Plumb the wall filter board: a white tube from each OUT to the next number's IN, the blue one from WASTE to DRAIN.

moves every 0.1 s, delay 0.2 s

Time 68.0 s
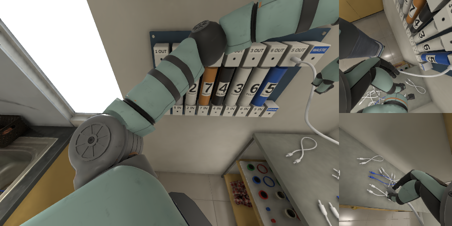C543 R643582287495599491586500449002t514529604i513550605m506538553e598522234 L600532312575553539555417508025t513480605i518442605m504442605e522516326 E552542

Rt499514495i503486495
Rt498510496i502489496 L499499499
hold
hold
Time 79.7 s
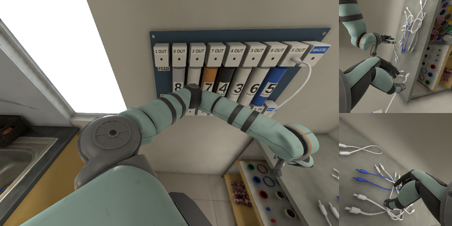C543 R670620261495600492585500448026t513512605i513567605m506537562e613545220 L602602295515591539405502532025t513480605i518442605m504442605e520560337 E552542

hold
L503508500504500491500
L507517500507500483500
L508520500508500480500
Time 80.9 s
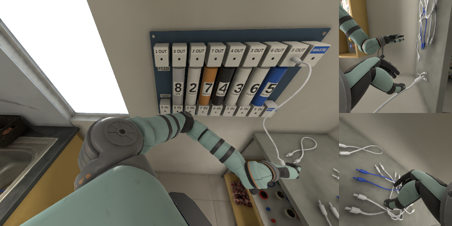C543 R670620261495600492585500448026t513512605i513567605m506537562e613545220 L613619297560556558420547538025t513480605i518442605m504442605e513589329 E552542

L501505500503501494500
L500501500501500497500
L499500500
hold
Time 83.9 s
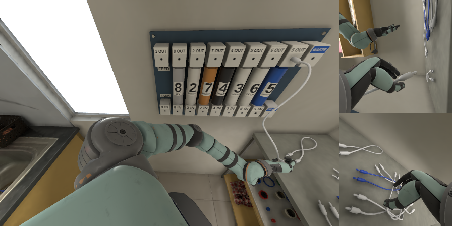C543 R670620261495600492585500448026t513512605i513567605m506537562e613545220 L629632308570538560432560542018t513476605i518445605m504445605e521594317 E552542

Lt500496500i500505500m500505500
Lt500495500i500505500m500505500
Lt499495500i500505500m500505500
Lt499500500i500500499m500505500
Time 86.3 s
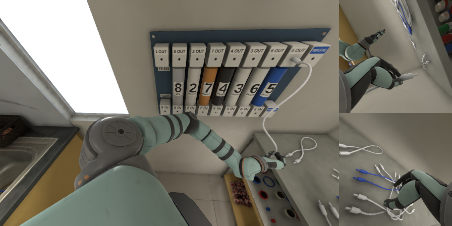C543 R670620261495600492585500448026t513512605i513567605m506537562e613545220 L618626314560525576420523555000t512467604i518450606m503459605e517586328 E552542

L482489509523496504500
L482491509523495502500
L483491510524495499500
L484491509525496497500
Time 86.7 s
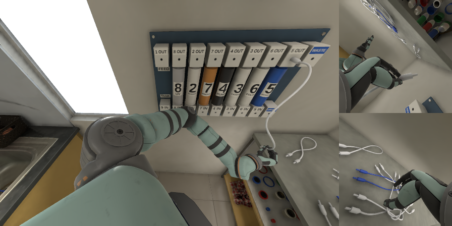C543 R670621261495600492585500448026t513512605i513567605m506537562e613546220 L611621318554503584416495554000t512466604i517450606m503460604e515582333 E552542

L484491509525496495500e498504500
L484492509525496494500e498504500
L484492509525496494500e497505499
L484492509525497493500
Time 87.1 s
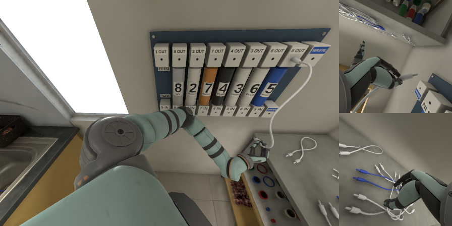C543 R670620261495600492585500448026t513512605i513567605m506537562e613545220 L603616323548469582412480543000t512466604i517450606m503460604e513584333 E552542

L485492510525497493500
L486492511525497494500
L488489514523497494500
L491486518521498495500
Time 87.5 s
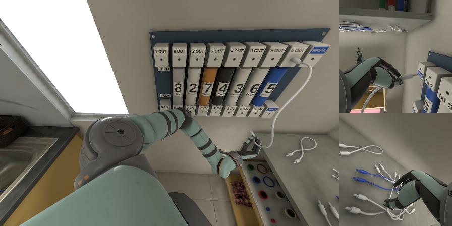C543 R670621261495600492585500448026t513512605i513567605m506537562e613546220 L597612326539436566408474530000t512466604i517450606m503460604e511586334 E552542

L496483522516499497500
L499483525510499499500
L500489522500500500500e500488507
L500495516492500500500
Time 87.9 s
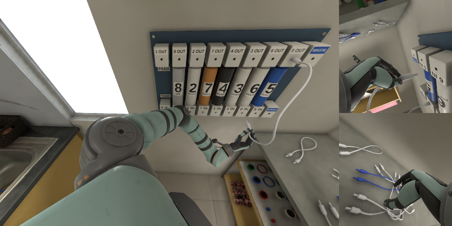C543 R670621261495600492585500448026t513512605i513567605m506537562e613546220 L593606334533416543406473519000t512466604i517450606m503460604e509583336 E552542

L500497510492500500500
L499498505495500501500
L499498502497500501500
L499498501
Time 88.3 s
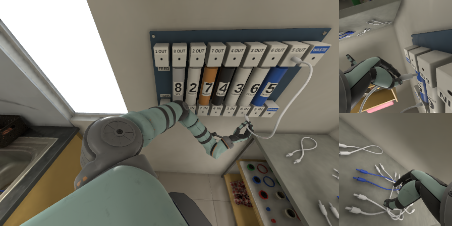C543 R670620261495600492585500448026t513512605i513567605m506537562e613545220 L593603342533418547406474520000t512466604i517450606m503460604e508579339 E552542

hold
hold
hold
hold
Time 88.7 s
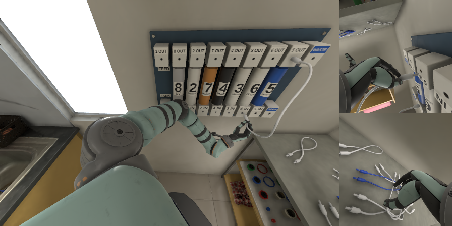C543 R670620261495600492585500448026t513512605i513567605m506537562e613545220 L593604343533420550406474521000t512466604i517450606m503460604e507579339 E552542

hold
L499498498
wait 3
L499499500495499500500
L499500501492498500500
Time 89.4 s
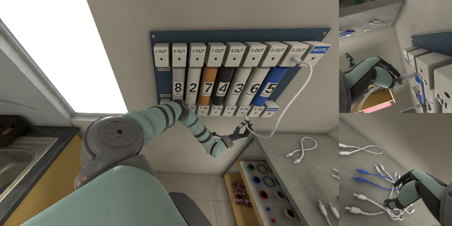C543 R670620261495600492585500448026t513512605i513567605m506537562e613545220 L593604342533420550406474521000t512466604i517450606m503460604e508579339 E552542

L499499501494498500500
L499499500496499500500
hold
L499499499499500500500
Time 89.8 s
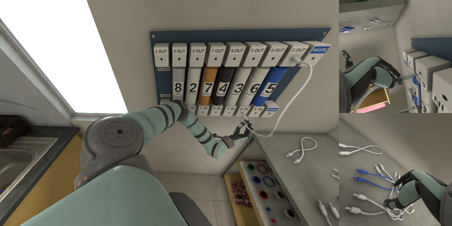C543 R670620261495600492585500448026t513512605i513567605m506537562e613545220 L593604343532425557405475521000t512466604i517450606m503460604e507579339 E552542

hold
hold
L499498501
L499498502
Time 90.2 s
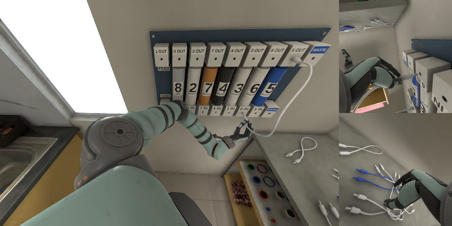C543 R670620261495600492585500448026t513512605i513567605m506537562e613545220 L593604343532426559405476521000t512466604i517450606m503460604e507580339 E552542

L499499503
L500499504
L500498504
L499497503499500500500
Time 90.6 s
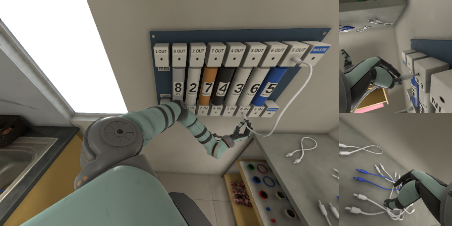C543 R670620261495600492585500448026t513512605i513567605m506537562e613545220 L593604344532426559405476521000t512466604i517450606m503460604e507580340 E552542

L499497503
L499498503499499500500
L499498502
hold
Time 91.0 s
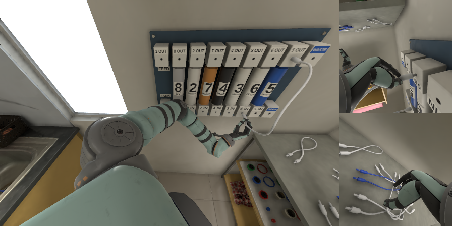C543 R670620261495600492585500448026t513512605i513567605m506537562e613545220 L594604346532426559405476521000t512466604i517450606m503460604e506579340 E552542

hold
hold
L499499505t505471484i500521490m502508495
L499499509501501500500t508459469i499531481m502514491
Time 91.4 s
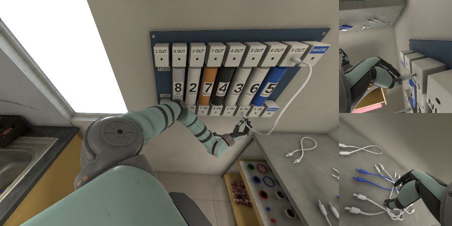C543 R670620261495600492585500448026t513512605i513567605m506537562e613545220 L594604347532427560405476521000t512466604i517450606m503460604e506579340 E552542

L498499511t510456464i499534478m503515490
L498498511
L498499511t509457464
L498499513
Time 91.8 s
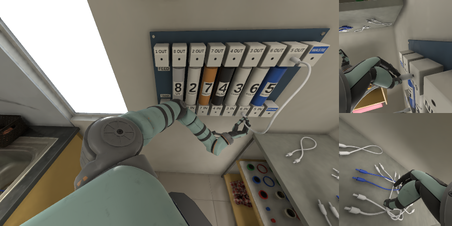C543 R670620261495600492585500448026t513512605i513567605m506537562e613546221 L594604349532426559405476522000t512465603i517450606m504464602e506579341 E552542

L498498514t510457464
L498497515
L498497515500499500500
L497496514
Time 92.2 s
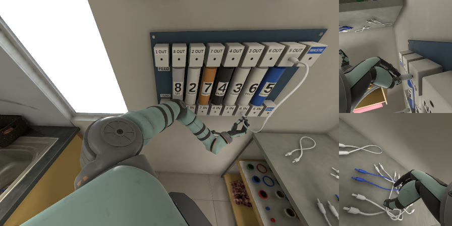C542 R670620262495600492585501448026t513512605i513567605m506537562e612546223 L594604351533426559406476522000t511464603i517450606m504464602e506579343 E552542

L497497512
Lt510458466m501512493
L497498511
Lt510457464i498535477m501512492
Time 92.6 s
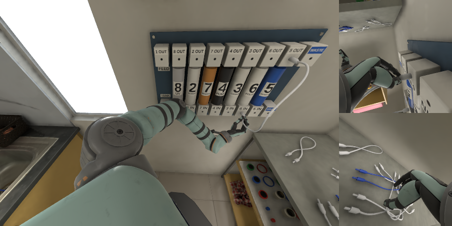C543 R670621262495600492585500448026t513512605i513567605m506537562e612546222 L593604352533426558406476523000t511464603i517450606m504464602e505579343 E552542

hold
L497498511
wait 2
L498498506
L499498502
L499498501t509459467i498534479
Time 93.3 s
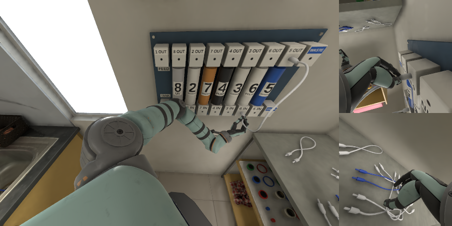C542 R670620262495600492585500448026t513512605i513567605m506537562e612546223 L593604352533426558406476523000t511464603i517450606m504464602e505579343 E552542

L499498499t508461471i498532481m501510493
Lt506470482i498524488m500503497e504498499
Lt502494497i499506497m500489502
L498498500t501514501i500493499m499479503
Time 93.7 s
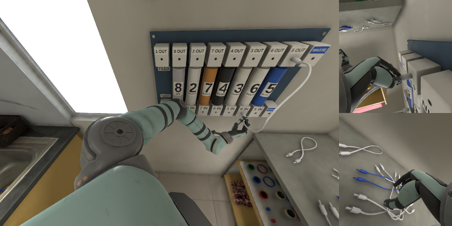C543 R670620261495600492585500448026t513512605i513567605m506537562e613546221 L594604349533426559405476522000t512464603i518450606m504464602e506579341 E552542

Lt501517502i499491500m499480503
Lt500519502i500493500m499480502
Lt500509500m500491500
Lt500502500i500499500m500498500
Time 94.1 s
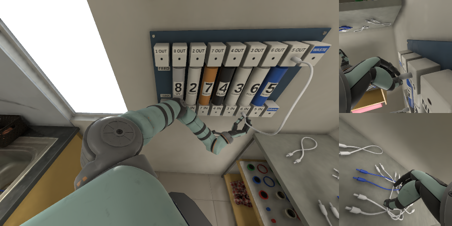C543 R670620261495600492585500448026t513512605i513567605m506537562e613545220 L593604349532426559405476522013t513472604i518445605m503448605e506578341 E552542

L498500497i500501500m500502500
L494510490502502500500
L490519482503504501500t500499500
L491518474504504501500
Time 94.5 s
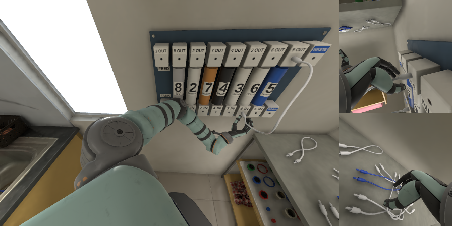C543 R670620261495600492585500448026t513512605i513567605m506537562e613545220 L593604349532426559405476521027t513480605i518441605m503440605e506578341 E552542

L494513466505505500500
L498508456506506500500
L501503450507506501500e514506487
L504498448507506501500e517501487
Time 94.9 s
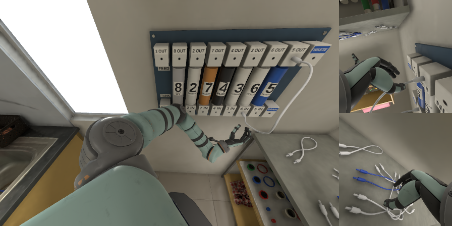C543 R670620261495600492585500448026t513512605i513567605m506537562e613545220 L590612338537423552407473526025t513480605i518442605m503442605e506584338 E552542

L506494448507507501500e518500486
L507493448508507501500e518499486
L506493452508506501500e518499486
L503495471505504500500e511499491
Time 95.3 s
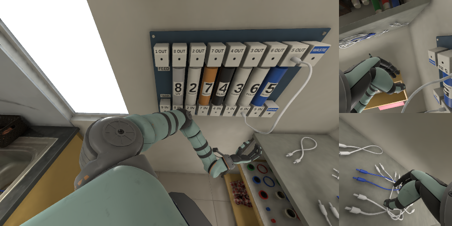C543 R670620261495600492585500448026t513512605i513567605m506537562e613545220 L592612315542419540410469532025t513480605i518442605m503442605e512586332 E552542

hold
hold
hold
hold
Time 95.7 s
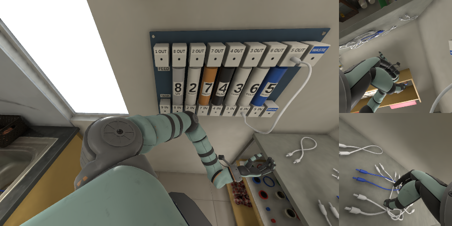C543 R670620261495600492585500448026t513512605i513567605m506537562e612545220 L594611301545416531413466535025t513480605i518442605m503442605e517586329 E552542

hold
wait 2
L499499500
hold
hold
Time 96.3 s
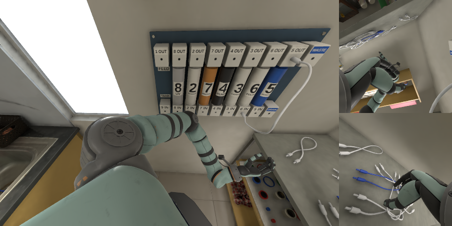C543 R670620261495600492585500448026t513512605i513567605m506537562e613545220 L594611302545416531413466535025t513480605i518442605m503442605e517586329 E552542

L499498500
B500497503
B502488513
B504476527
B506464539
B509454550
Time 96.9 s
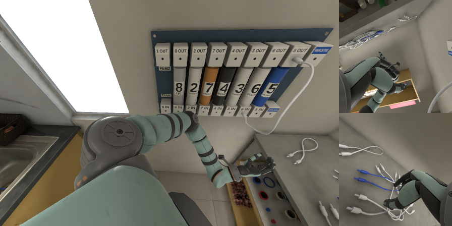C543 R671620261495600491585500448026t513512605i513567605m506537562e614545219 L595611301545416532413466535025t513480605i518442605m503442605e518586327 E552542

B511446558
B511441564
B512440566
B512441565
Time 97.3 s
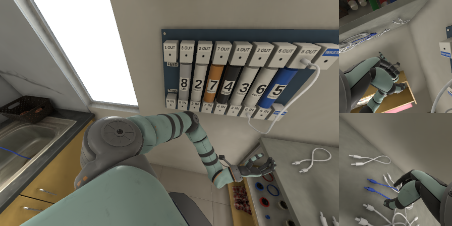C543 R671620261495600492585500448026t513512605i513567605m506537562e614546220 L595611301545416531413466535025t513480605i518442605m503442605e518586328 E552542

B511444561
B510451555
B508460545
B505470532
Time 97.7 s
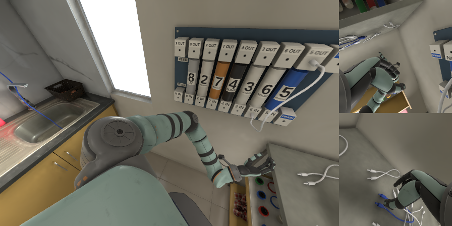C543 R670621261494600492585500448026t513512605i513567605m506537562e612546221 L595611302545417531413466535025t513480605i518442605m503442605e517586329 E552542

B503482519
hold
hold
hold
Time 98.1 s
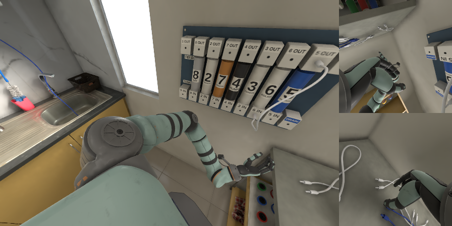C543 R669621262494600492585501448026t513512605i513567605m506537562e611545222 L594611303546417531413465535025t513480605i518442605m503442605e515586330 E552542

hold
hold
hold
hold
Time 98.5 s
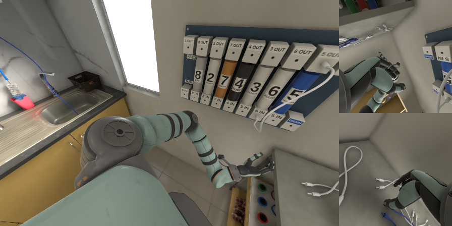C543 R670620261495600491585500448026t513512605i513567605m506537562e614545219 L595611302545416531413466535025t513480605i518442605m503442605e518586328 E552542

hold
hold
hold
hold
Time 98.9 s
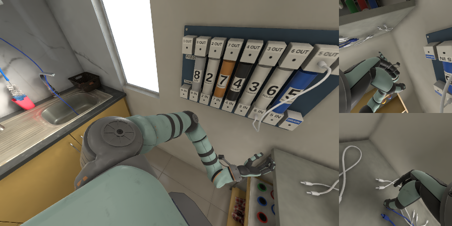C543 R670621261495600492585500448026t513512605i513567605m506537562e612546220 L594611302545416531413466535025t513480605i518442605m503442605e517586329 E552542

L501499501499498502500
L505501504497494505500
L509505508494490509500
L512509511490486515500
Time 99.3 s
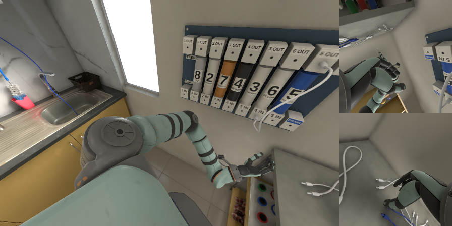C543 R670620261495600492585500448026t513512605i513567605m506537562e613545220 L595611302546417532413465534025t513480605i518442605m503442605e517586329 E552542

L513513512486485521500
L513519508482486526500e499503499
L511523499479488530500e498505498
L507525487474494533500e499504498
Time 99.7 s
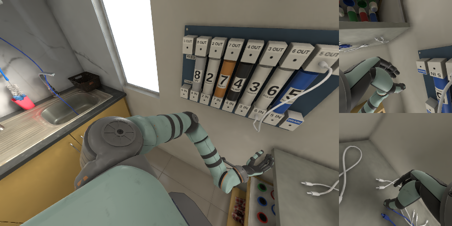C543 R670620261495600492585500448026t513512605i513567605m506537562e613545220 L600616308554435553417450524025t513480605i518442605m503442605e517586328 E552542

L504523471469501533500e500502498
L500514453465509531500e500502498
L497499439461516527500e499502500
L493481436460521521500e496501504
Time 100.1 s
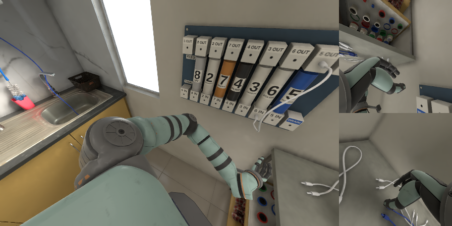C543 R670621261495600492585500448026t513512605i513567605m506537562e613546220 L605629302567491573445428541025t513480605i518442605m503442605e516588327 E552542

L485470457464521514500e487498514
L474475506475515512500e470490531
L462490553489507512500e454482542
L454499573497502512500e446476543
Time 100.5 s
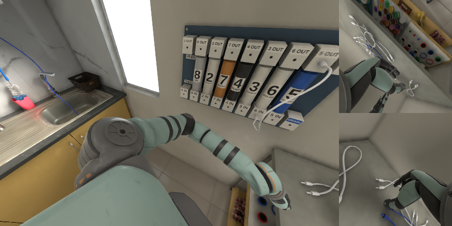C543 R670620261495600492585500448026t513512605i513567605m506537562e612545220 L602625277577549540485453587025t513480605i518442605m503442605e513589330 E552542

L451500570500501511500e447473536
L452496559500501509500e450473527
L456492547500500508500
L462491537500500507500
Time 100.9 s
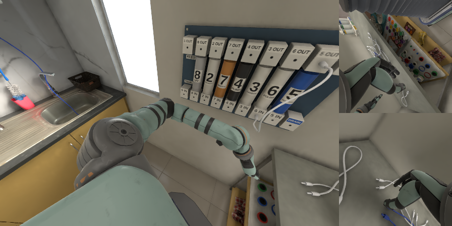C543 R670620261495600492585500448026t513512605i513567605m506537562e613545220 L584623302570565528498462593025t513480605i518442605m503442605e492580346 E552542

L468492528500500506500
L475493520
L483495514500500503500
L491497507500500502500
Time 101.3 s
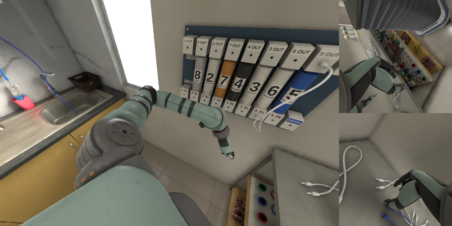C543 R670620261495600492585500448026t513512605i513567605m506537562e613546220 L567620318564572526502464593025t513480605i518442605m503442605e474569353 E552542

hold
hold
hold
hold
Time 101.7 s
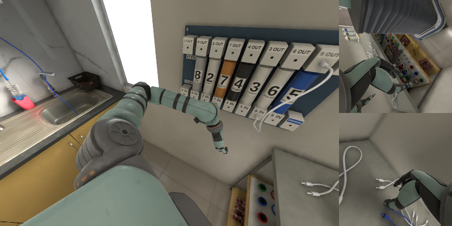C543 R670620261495600492585500448026t513512605i513567605m506537562e613546220 L562618322563573526503464593025t513480605i518442605m503442605e470566353 E552542

hold
L499499498
hold
hold
R505505493500491500500t500502500i500498500
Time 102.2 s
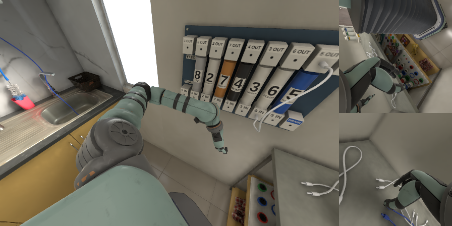C543 R670620261495600492585500448026t513512605i513567605m506537562e613546220 L562619322563573526503464593025t513480605i518442605m503442605e470566353 E552542

R511512487499481500500t500505500i500495500
R512515484499478500500i500495500
R512515484500478500500t500505500i500495500
R513514485500478500500t500505500i500495500
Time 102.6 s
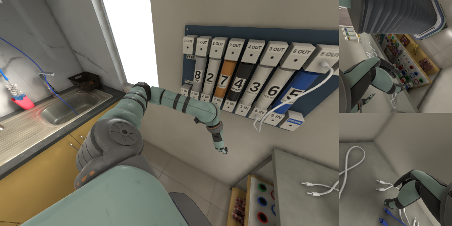C543 R673623258496599490592500461024t513514605i513565606m506537562e615546216 L562619322563573526503464593025t513480605i518442605m503442605e470566353 E552542

R513514486499478500500t500501500i500498500
R512514486499478500500t500508498i501491498m500500499
R512514486500479500500t500502500i500499500m499500500
R511513486500481500500t500508498i500492498
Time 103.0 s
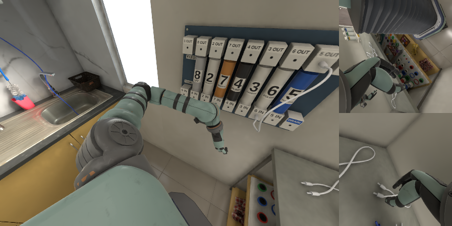C543 R679631252499599488600500494016t513519605i513559606m506537562e618548206 L562619322563573526503464593025t513480605i518442605m503442605e470566354 E552542

R509510488500484500500t499498501i499503501m500500501
R506506492500489500500
R503503495500494499500t500497501
R500501498500497499500i500501500
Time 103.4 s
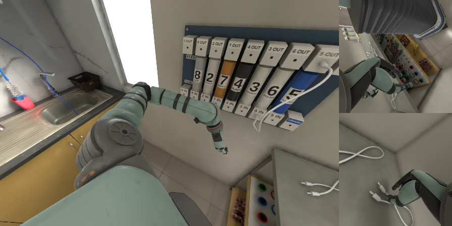C543 R684637247503599487597500523008t513524604i513554604m505536562e619553199 L562619322563573526503464593025t513480605i518442605m503442605e470566354 E552542

R499499499
hold
hold
R499517499
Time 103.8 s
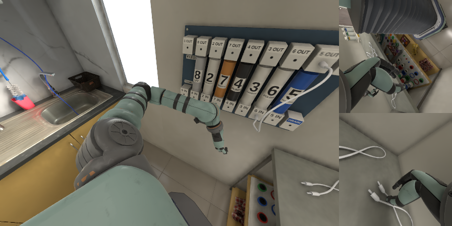C543 R686638246504599487596500529012t513522605i513557605m505537562e620554197 L562619322563573526503464593025t513480605i518442605m503442605e470566353 E552542

R500534500501501501500
R501535500501502501500
R500530499
R499523499
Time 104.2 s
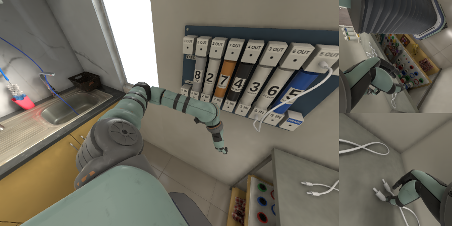C543 R686648246503599488596501528012t513522605i513557605m505537562e619561200 L562619322563573527503464593025t513480605i518442605m503442605e470566354 E552542

R498515499500500499500
R498510499
R498507499
R498503499
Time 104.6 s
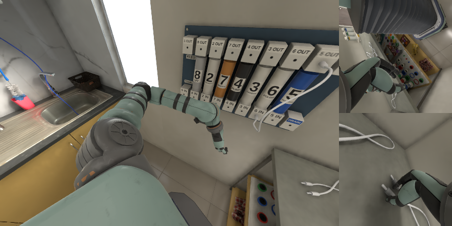C543 R686658246503599488596501527012t513522605i513557605m505537562e615572204 L562619322563573526503464593025t513480605i518442605m503442605e470566353 E552542

hold
Rt500499500
Rt500503500i500498500
Rt500505500i500495500
hold
